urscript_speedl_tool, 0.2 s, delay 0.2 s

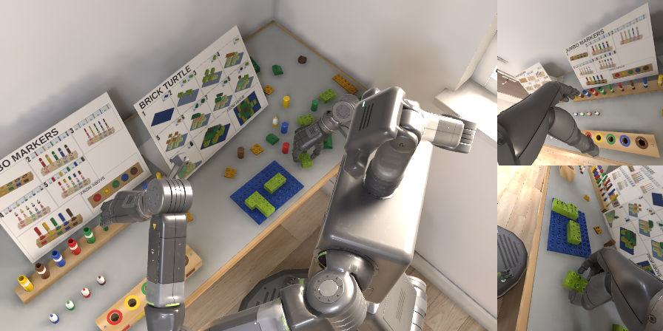R 229 1432 934, 0 100 0, -96 0 -29, 23, tips 15 20 124, 15 73 125, 7 43 74, -10 41 66, -21 39 59. L -211 1119 555, 0 100 0, 95 0 -32, 96, tips 15 12 123, 21 -106 124, 4 -106 125, -13 -107 122, -28 -104 102. Base. Camera 1455, 3 85 53, 100 -4 0

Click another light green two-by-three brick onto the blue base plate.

speedl(in_tool([0.000, 0.000, 0.000, 0.00, 0.00, 0.00]), a=5) # right
rq_move(221) # right
set_thumb([0.000, 0.017, 0.000]) # right
set_index([0.001, -0.019, 0.000]) # right
set_middle([0.000, 0.000, 0.000]) # right
set_ring([0.000, 0.000, 0.000]) # right
set_little([0.000, 0.000, 0.000]) # right
speedl(in_tool([0.000, 0.000, 0.000, 0.00, 0.00, 0.00]), a=5) # left
rq_move(0) # left
set_thumb([0.000, 0.000, 0.000]) # left
set_index([0.000, 0.000, 0.000]) # left
set_middle([0.000, 0.000, 0.000]) # left
set_ring([0.000, 0.000, 0.000]) # left
set_little([0.000, 0.000, 0.000]) # left
set_base([0.000, 0.000, 0.00])
